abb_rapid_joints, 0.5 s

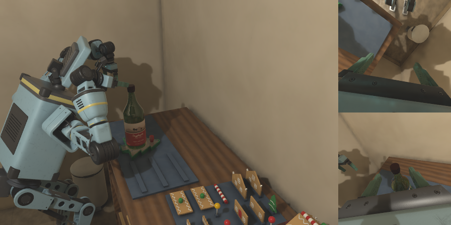R joints 154 92 -36 127 -70 100 35, 286 -395 395, 90 16 -41, 17 -99 0, 76. L joints 157 13 -90 82 -58 101 -107, 466 20 245, 0 0 -100, 0 100 0, 110. Torso joints 319. Base. Camera -364 -1526 855, 57 69 -43, 76 -65 -3
T_ROB_R: MoveAbsJ [154.4,91.6,-36.5,127.3,-69.7,99.5,35.4], vmax, fine, tool0;
T_ROB_R: g_MoveTo 75.6;
T_ROB_L: MoveAbsJ [157.0,12.9,-90.2,82.2,-57.7,101.2,-107.4], vmax, fine, tool0;
T_ROB_L: g_MoveTo 110.0;
Set_torso [319.1];
Set_base [0.0,0.0,0.0];

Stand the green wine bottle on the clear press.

T_ROB_R: MoveAbsJ [158.7,84.3,-31.2,121.5,-68.2,111.1,38.3], vmax, fine, tool0;
